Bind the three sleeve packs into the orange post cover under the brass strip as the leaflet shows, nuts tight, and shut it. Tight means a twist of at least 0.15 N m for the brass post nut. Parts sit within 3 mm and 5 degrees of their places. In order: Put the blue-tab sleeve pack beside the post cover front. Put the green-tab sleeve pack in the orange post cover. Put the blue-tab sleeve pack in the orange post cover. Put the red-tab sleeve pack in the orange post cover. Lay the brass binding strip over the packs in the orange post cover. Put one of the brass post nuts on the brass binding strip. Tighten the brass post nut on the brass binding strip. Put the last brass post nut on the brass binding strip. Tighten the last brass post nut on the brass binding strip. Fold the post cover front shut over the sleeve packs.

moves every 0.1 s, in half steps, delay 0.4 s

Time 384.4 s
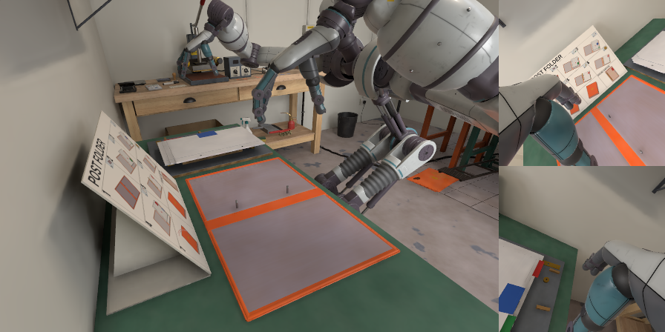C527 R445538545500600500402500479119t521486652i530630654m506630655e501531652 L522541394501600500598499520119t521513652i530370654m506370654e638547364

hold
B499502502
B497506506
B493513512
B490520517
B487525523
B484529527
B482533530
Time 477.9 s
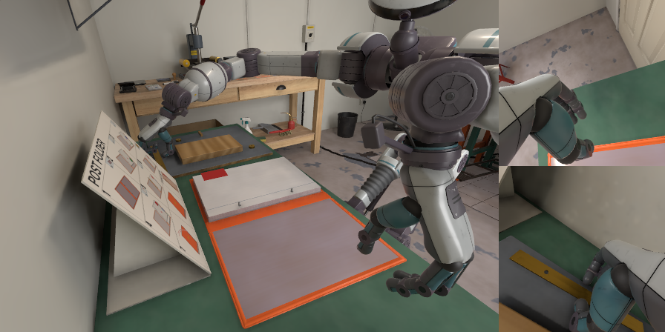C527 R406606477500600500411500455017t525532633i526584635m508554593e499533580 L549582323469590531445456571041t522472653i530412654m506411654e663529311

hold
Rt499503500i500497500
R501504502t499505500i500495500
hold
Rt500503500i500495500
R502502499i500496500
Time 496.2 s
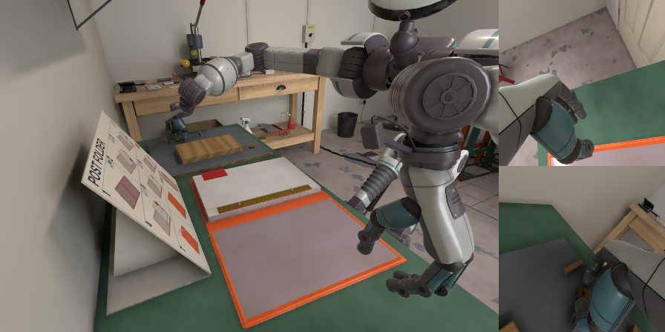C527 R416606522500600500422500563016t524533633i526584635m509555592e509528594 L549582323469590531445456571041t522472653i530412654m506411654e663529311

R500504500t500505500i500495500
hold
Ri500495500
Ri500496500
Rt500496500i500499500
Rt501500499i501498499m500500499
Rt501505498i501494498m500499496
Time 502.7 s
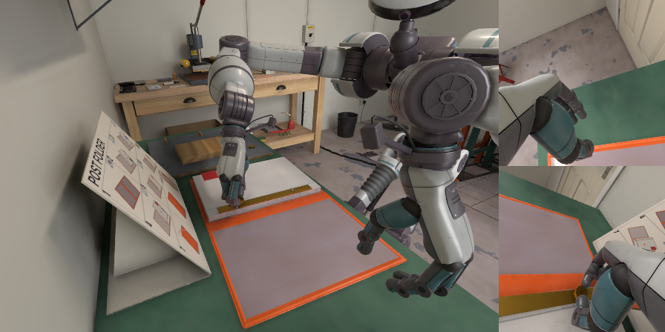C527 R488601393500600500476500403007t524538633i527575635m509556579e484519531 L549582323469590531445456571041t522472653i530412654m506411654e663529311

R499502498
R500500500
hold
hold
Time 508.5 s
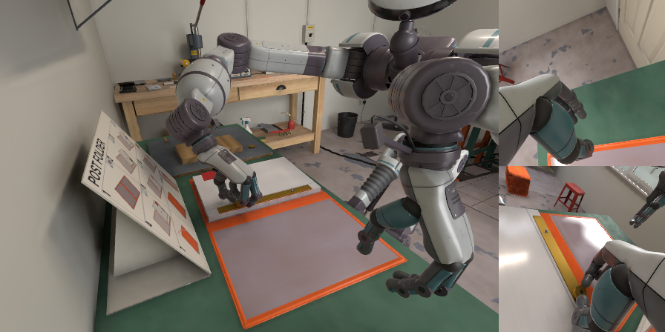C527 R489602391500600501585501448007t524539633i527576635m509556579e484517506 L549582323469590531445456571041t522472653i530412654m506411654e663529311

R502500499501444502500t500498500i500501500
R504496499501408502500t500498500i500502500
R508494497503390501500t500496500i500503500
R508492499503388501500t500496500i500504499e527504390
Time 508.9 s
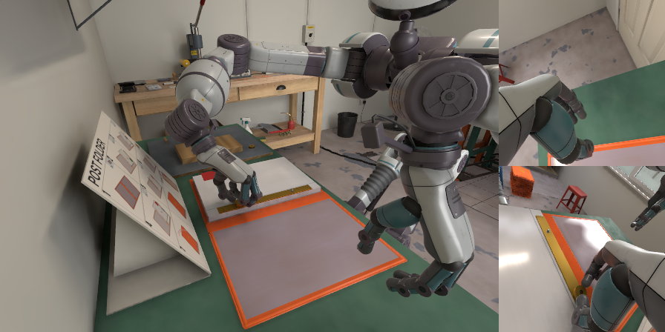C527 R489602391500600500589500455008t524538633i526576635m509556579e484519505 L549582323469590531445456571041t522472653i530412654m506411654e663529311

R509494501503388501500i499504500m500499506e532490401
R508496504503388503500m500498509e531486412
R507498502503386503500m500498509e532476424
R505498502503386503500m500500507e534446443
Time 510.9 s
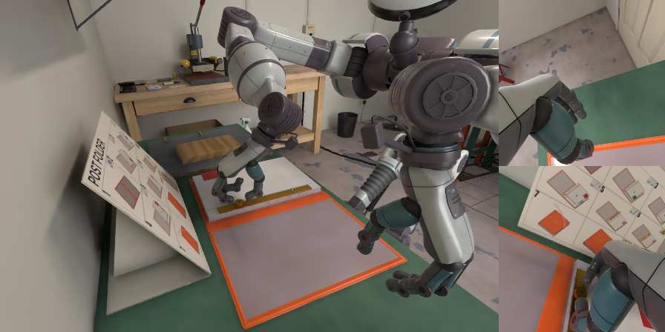C527 R489601394499600502407500464015t524533633i526582635m509554593e489499506 L549582323469590531445456571041t522472653i530412654m506411654e663529311

R499500496497434497500
R499502496497446499500
R499500498496468500500
hold
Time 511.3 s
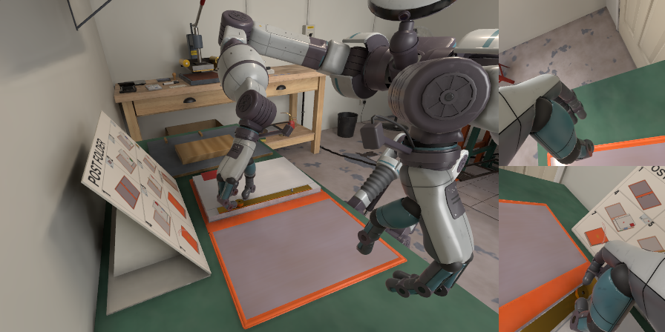C527 R489602393499600502448501415015t524533633i526582635m509554593e488499520 L549582323469590531445456571041t522472653i530412654m506411654e663529311

hold
R502500499499500498500
hold
hold
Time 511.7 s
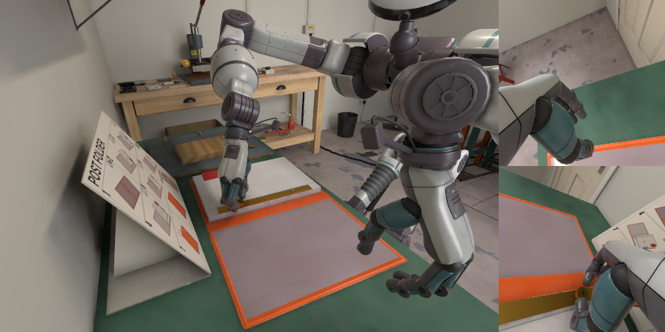C527 R488602393499600500471500404015t524533633i526582635m509554593e488499522 L549582323469590531445456571041t522472653i530412654m506411654e663529311

hold
R497498499500502500500
Rt500504500i501496500e497510503
R499500498500504500500e494522507
R498502501500504500500t500504500i501495500e493524511
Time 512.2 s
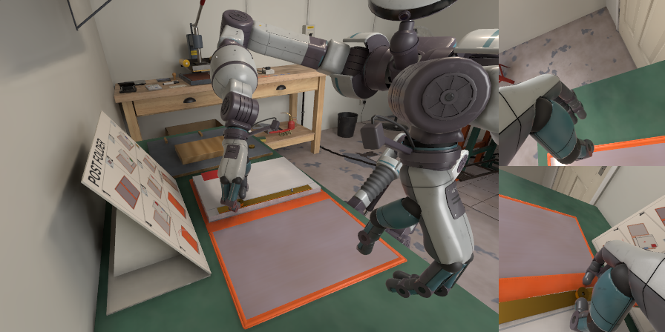C527 R489602393500600500471500404015t524533633i526582635m509554593e488499522 L549582323469590531445456571041t522472653i530412654m506411654e663529311

R498500501500506500500t500498500i500496500e496516506
R500500500500510500500i500496500e498506501
R502500499500518500500i500496500e499504496
R502500499500528500500i501496500
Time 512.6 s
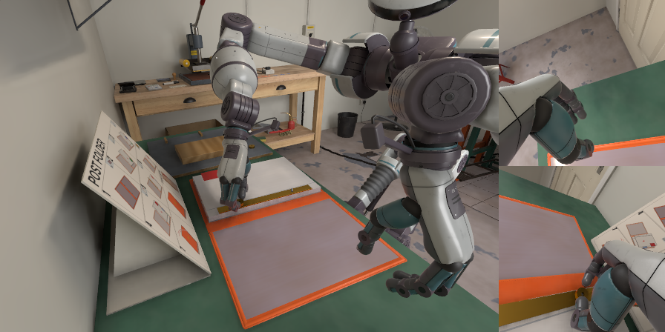C527 R488602393500600500469500405010t524536633i527578635m509554593e487503524 L549582323469590531445456571041t522472653i530412654m506411654e663529311

R501500502500552500500i500501500e491534493
R501502502500578500500t500503499i500498498m500500499
R501502504500594500500t500504499i500496498m500500497
R503500501502604499500t500504499i501495498m500499496e503498411
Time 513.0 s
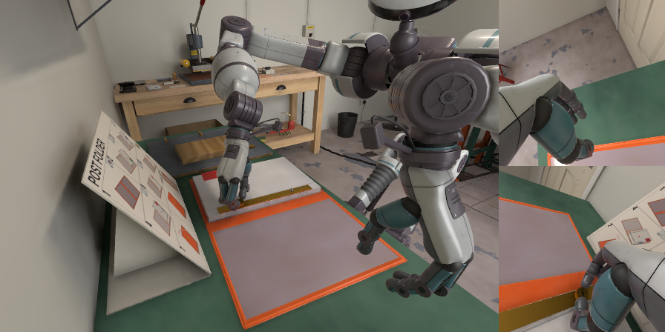C527 R488602393500600500457500410010t524534633i527574635m509554593e486504523 L549582323469590531445456571041t522472653i530412654m506411654e663529311

R504502500503612501500t500505499i501494498m500500496
R506502498503618501500t501506498i501493498m500500496e515502373
R506504498504620500500i501492497m500500497e525496365
R506504498504620500500t502507497m500500497e528500374
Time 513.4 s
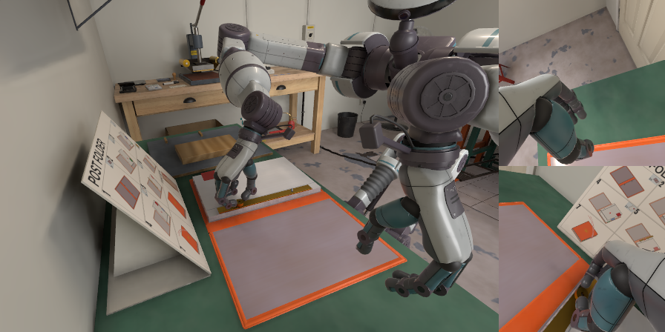C527 R488602394502600499412501453008t524536633i527575635m509554590e485509514 L549582323469590531445456571041t522472653i530412654m506411654e663528311

R506506500506620500500t502508497i502491496m500501497e533502381
R506506498506622498500e533502398
R507506495504622499500t502509496i502490496m500500498e531506412
R504506494504620499500e521524430
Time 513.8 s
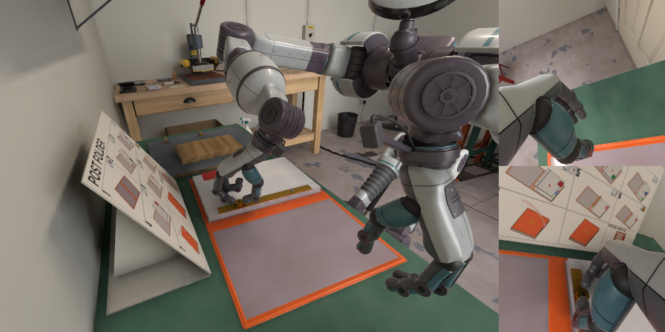C527 R489602394501600498407501536008t523536633i527574635m509554586e489509490 L549583323469590531445456571041t522472653i530412654m506411654e663529311

R504506492504620499500t502510496i501489496m500500498
R502506493501620497500
R500506494501620497500t502511496i501488495m500501498e494544496
R498506494500620496500
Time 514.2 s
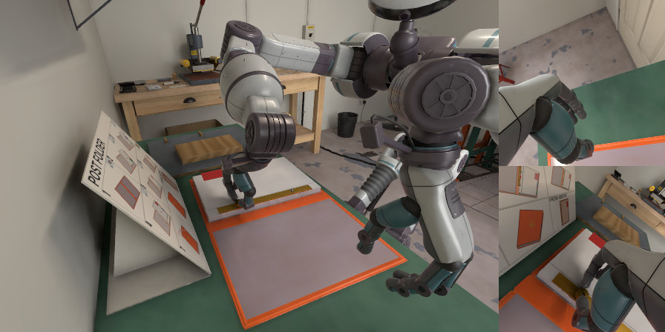C527 R490602394499600499468501595008t523537633i527574635m509555583e494511473 L549582323469590531445456571041t522472653i530412654m506411654e663528311

R497506492499620496500t503512495i503487494m500500498
R496508495499622496500e474518557
R494506496499622498500e472506579
R492506496499622498500
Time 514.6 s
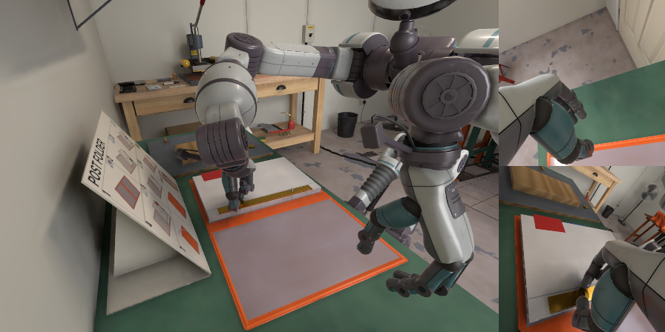C527 R490601393499600500552500586008t523537634i527574636m509555581e493519472 L549582323469590531445456571041t522472653i530412654m506411654e663528311

R490506497497620497500
R489504500495620498500e475486622
R490504502495604498500e484476613
R492504503495560498500
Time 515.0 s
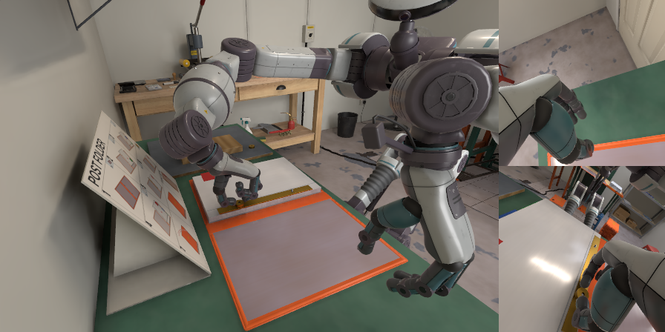C527 R490602392498600502599501515007t524537633i528574636m509555579e487521487 L549582322469590531445456571041t522472653i530412654m506411654e663529311

R496504501
hold
hold
R500500500500500500500
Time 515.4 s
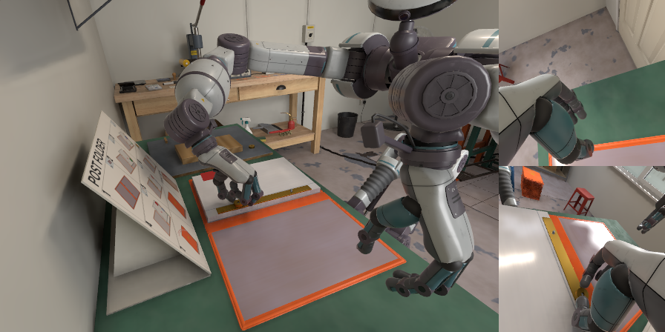C527 R489602392499600501586501449007t523537633i528574636m509555579e484517506 L549582323469590531445456571041t522472653i530412654m506411654e663529311

Rt504513494m500501499
hold
hold
R500500500
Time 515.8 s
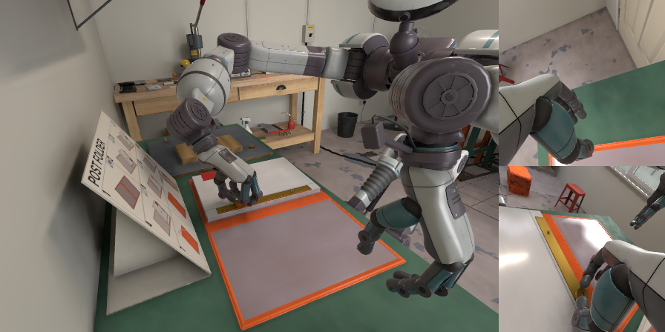C527 R489602392500600501586501448007t524537634i528574636m509555579e484517507 L549582323469590531445456571041t522472653i530412654m506411654e663529311

hold
hold
hold
R498502501500498500500t503511496i501490495
R498504501499496498500t501504498i500496498
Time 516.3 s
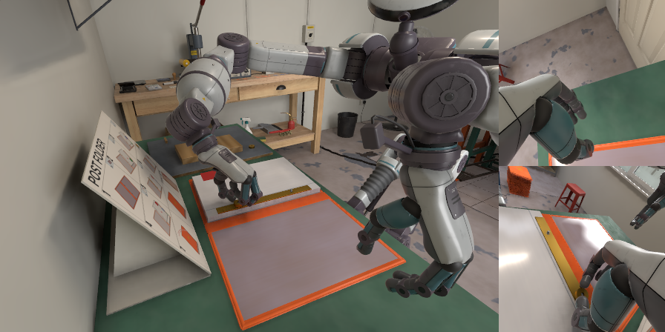C527 R489602392500600501586501449008t524537634i528574636m509556578e484517507 L549582323469590531445456571041t522472653i530412654m506411654e663529311

R498504501497490499500t500499500i500501500
R498502501498478501500
R500500500501444502500t500498500i500501500
R502498499503410501500i500501500
R504496499503392501500t500497500i500502500
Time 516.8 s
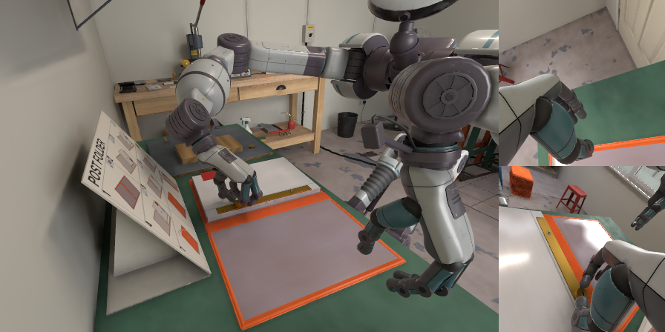C527 R489602392500600500588500452008t524537633i528574636m509556578e484518506 L549582323469590531445456571041t522472653i530412654m506411654e663529311

R504494499503388501500t500495500i499507499m500499504e528502392
R504494500503386501500t500497500i498507499m500500507
R504496500503386503500t499500500m500500507
R504500500503388503500t500502500m500500507e531476429
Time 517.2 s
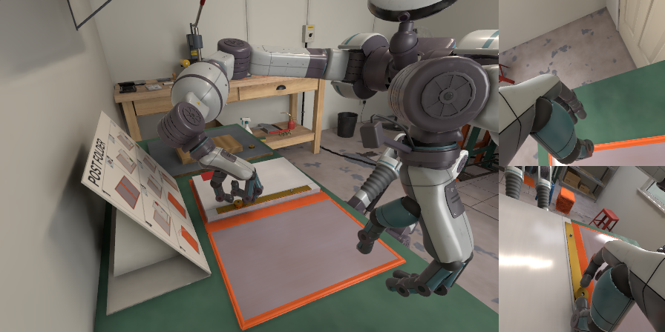C527 R489601392500600499600500505012t524534633i528576636m509556578e486522491 L549582323469590531445456571041t522472653i530412654m506411654e663529311

R503500501503388503500t500502500i499500500m500499506e534444443
R501498502501386504500m500499506
R501496502501386504500e518450485
R501498502501388504500
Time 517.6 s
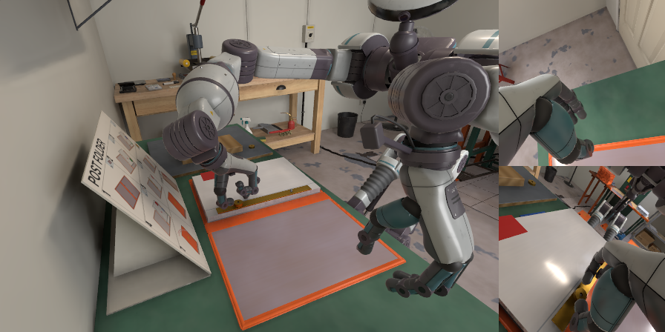C527 R490601392501600498565500576017t524532633i526583635m509555587e492520475 L549582323469590531445456571041t522472653i530412654m506411654e663529311

R499498503501388504500
R499500503500388504500e498452535
R498498501499386503500
R498496501499386503500
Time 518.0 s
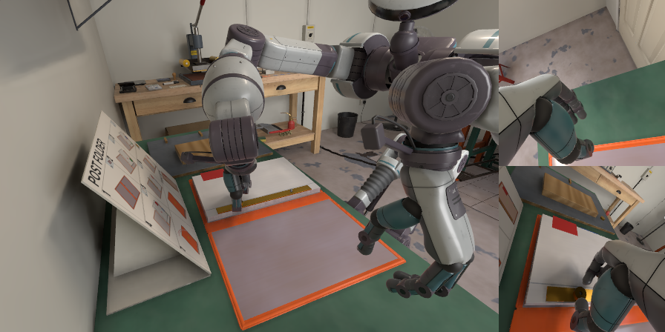C527 R490600393501600500489501599015t524533633i526583635m509554592e495510470 L549582323469590531445456571041t522472653i530412654m506411654e663529311

R498496501497388503500e477478583
R499498503496388501500
R498500501498388501500
R498502501498386501500e478492615
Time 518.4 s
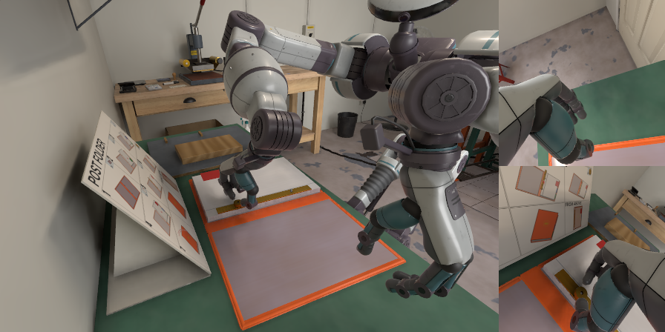C527 R489600393501600501420500560015t524533633i526583635m509554592e494502480 L549582322469590531445456571041t522472653i530412654m506411654e663529311

R500504500496388500500
R500502500496392500500e484510613
R498504501496396500500
R497502499496410500500e494508577
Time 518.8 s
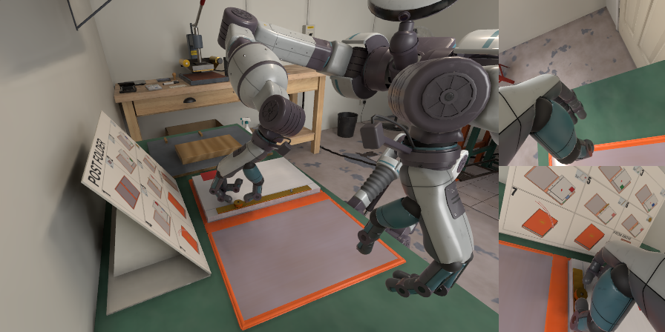C527 R488601393500600502401500484015t524533633i526583635m509554592e489499499 L549582323469590531445456571041t522472653i530412654m506411654e663529311

R499504498495426498500
R501504497497434497500
R499502498497444497500e502494518
R497498499497468499500
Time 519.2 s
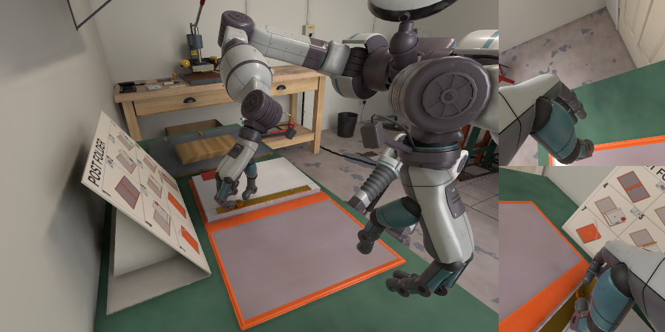C527 R488602393499600502437501422015t524533633i526583635m509554592e487501518 L549582323469590531445456571041t522472653i530412654m506411654e663529311

hold
hold
hold
R497500499t500502500i500498500
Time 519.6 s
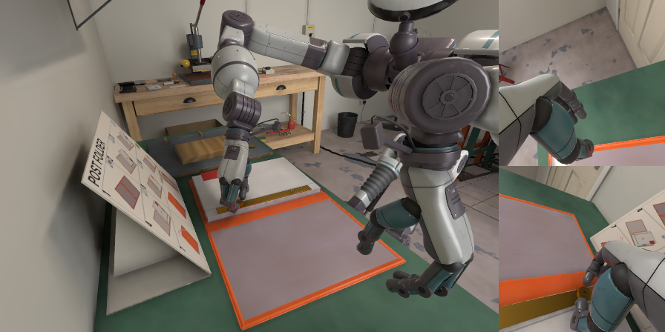C527 R488602393499600501471501404015t524533633i526583635m509554592e488499522 L549582323469590531445456571041t522472653i530412654m506411654e663529311

R497502497t500504500i501495500e494520507
R497502499500502500500t500504500e492528512
R498502501500506500500t500503500i501495500e493526509
R498498501498508501500t500498500i500495500e497514503
R500500500498510501500i500495500e499504503
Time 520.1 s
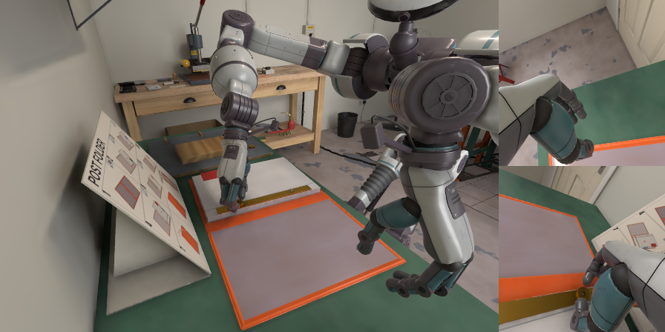C527 R488602393500600500471500404014t524534633i526582635m509554592e487501522 L549582323469590531445456571041t522472653i530412654m506411654e663529311

R500500500500516500500i500495500
R502502499502528499500t500504498i500497498m500500499
R503504501502554499500m500500498e487550494
R501502504500580500500t500505499i500498499m500500497
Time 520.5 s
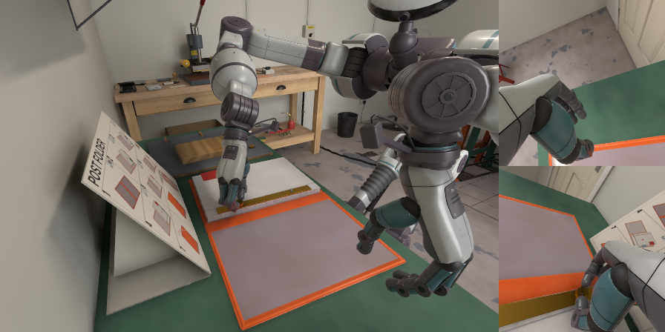C527 R488602393500600500467500406009t524536634i526576635m509554592e486504524 L549582323469590531445456571041t522472653i530412654m506411654e663529311

R500502504500598500500i501496499m500500497
R504500500500606500500i501494498m500500497
R506502500503610501500t501505498i501493497m500500497
R506504500503612501500t501506498m500500497e513504380
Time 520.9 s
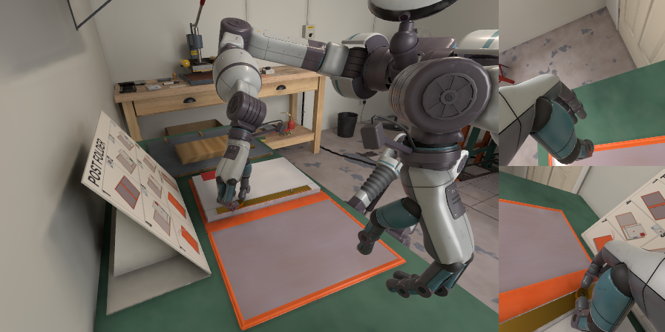C527 R488603393501600501441501419008t524537633i527575635m509555591e485511521 L549582322469590531445456571041t522472653i530412654m506411654e663529311

R506504500503612501500i501492496m500500497
R506504500504610500500t501507498e520514388
R508506499504610500500i502491496m500500498e533486388 Le502506499
R508506497504610499500t501508497e545456385
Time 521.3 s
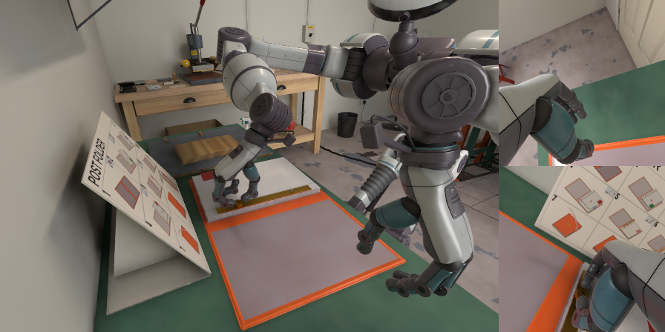C527 R488602393501600499401501483007t524537633i526575636m509555587e485513503 L549582323469590531445456571041t522472653i530412654m506411654e663529311

R507504495504610499500i502490495m500500498e547454397
R507504495504610499500e539480415
R504504494504610499500t501509497i502488495m500500498e522514443
R502504495503612497500
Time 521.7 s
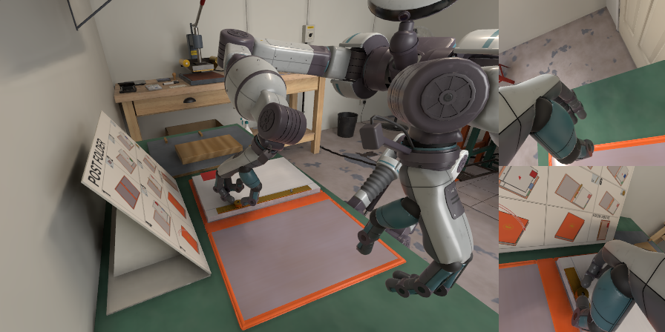C527 R489602394500600498419501559007t524538633i527575636m509555584e491510481 L549582323469590531445456571041t522472653i530412654m506411654e663529311

R502504495501612497500t501510497i502487494m500501498e498542482
R500506496501610497500
R500506496501610497500t501511496i502486493
R499506496501612497500e480528537
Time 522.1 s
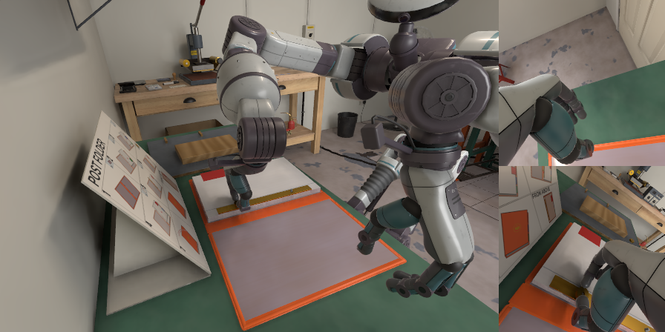C527 R490602393499600499486501599007t524538633i527575636m509555582e496510470 L549582323469590531445456571041t522472653i530412654m506411654e663529311

R499506496499612496500t501512495i502486492m500500498
R497506497499610496500
R497506499499610496500
R496504500497612497500
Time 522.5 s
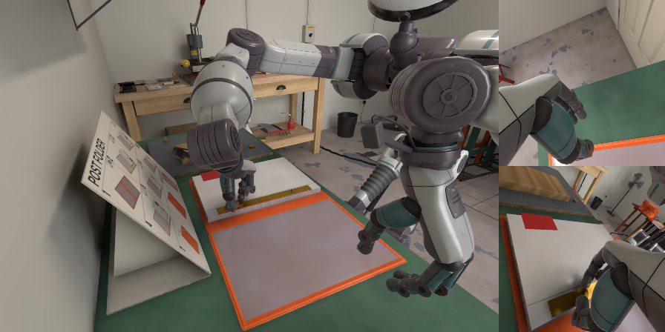C527 R490602392499600500562501579007t524538633i527575636m509556581e493517473 L549582323469590531445456571041t522472653i530412654m506411654e663529311

R496504500497612497500
R496504500497610497500
R496504501497580497500
R496504501497536497500
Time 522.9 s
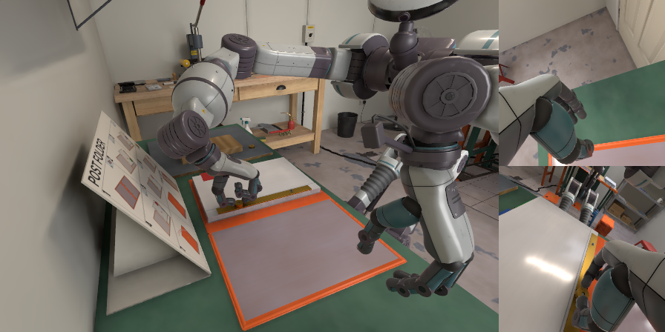C527 R490602392499600501599501511008t524537633i526575636m509556579e487518490 L549582323469590531445456571041t522472653i530412654m506411654e663529311

hold
hold
R500500500500500500500
hold
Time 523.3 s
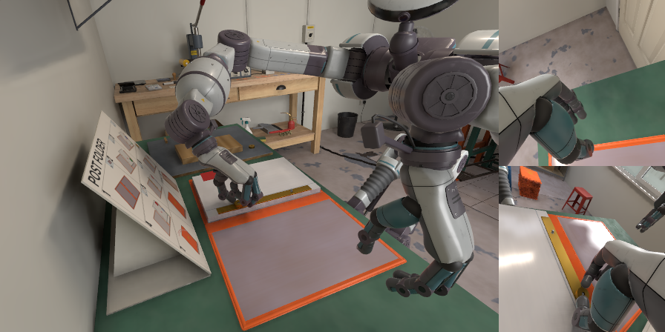C527 R489602392499600501586501448008t523537633i526575636m509556579e485515505 L549582323469590531445456571041t522472653i530412654m506411654e663529311

hold
hold
hold
R498502501498498501500t501506498i501493496
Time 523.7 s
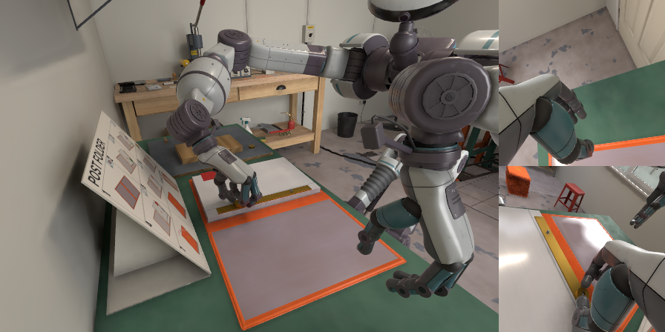C527 R489602392500600501585501448008t523537633i526575636m509556579e485514505 L549582323469590531445456571041t522472653i530412654m506411654e663529311

R498504501497496499500t500499500i500499500
R498502501497490499500i500501500
R498502501500478500500
R500500500501444502500t500498500i500502500
R504496499501410502500t500498500
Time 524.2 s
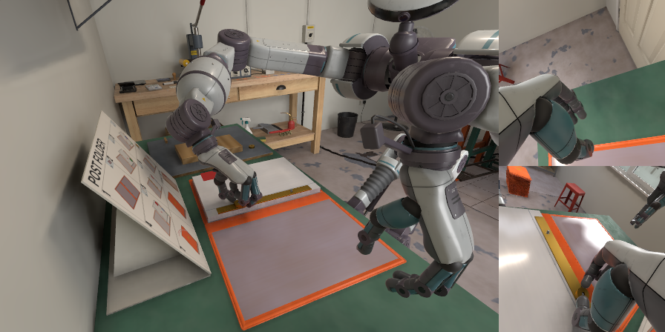C527 R489602392500600501586501449008t524537633i526575636m509556579e485515506 L549582323469590531445456571041t522472653i530412654m506411654e663529311

R504494499502392499500t500495500i499505499m500500501
R504494499503388501500i499507499m500499506e527506390
R504494499503386501500t500498500i499505499m500498509
R504496500503386503500t501501500m500498509
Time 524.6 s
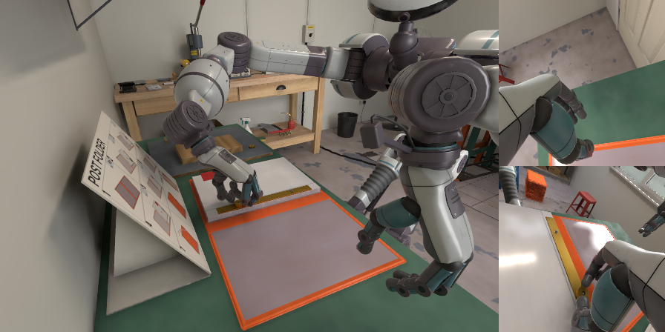C527 R489602392499600499597500475010t524536633i526577636m509556579e485519496 L549582323469590531445456571041t522472653i530412654m506411654e663529311

R505500502503388503500m500500507e529484429
R503500501503388503500m500501505
R501498502502386506500i500499500
R501496502502386506500e516458486
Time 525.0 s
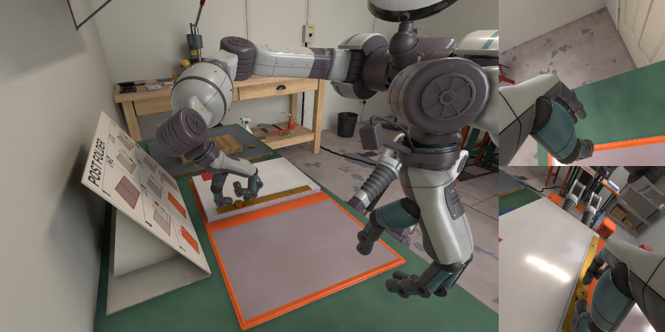C527 R489601392501600498585500553016t523532633i525583635m509554586e491520477 L549582323469590531445456571041t522472653i530412654m506411654e663529311

R501498502501388504500
R501498502501388504500
R501498502501386504500e497454533
R498496501499386503500
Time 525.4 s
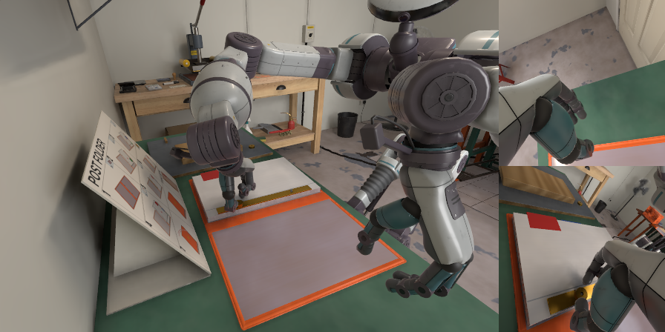C527 R490601393501600499520501598015t524533633i526583635m509554592e494514471 L549582322469590531445456571041t522472653i530412654m506411654e663529311

R498498501499388503500e489452564
R498498501499388503500
R498498501498388501500
R498498501496386501500e479478606
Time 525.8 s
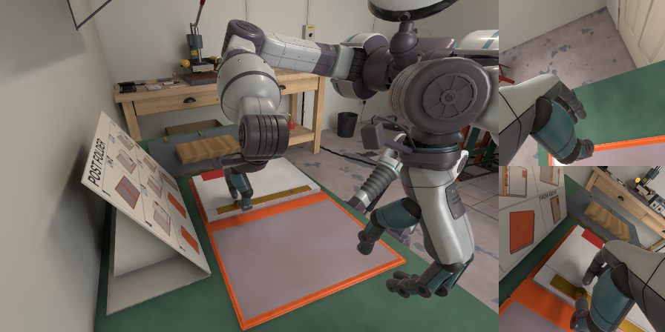C527 R489601393501600501442500582015t524533633i526582635m509554592e494505477 L549582323469590531445456571041t522472653i530412654m506411654e663529311

R498500501496386501500
R500500500496388500500
R498504501497392499500e483512611
R498506501496396500500
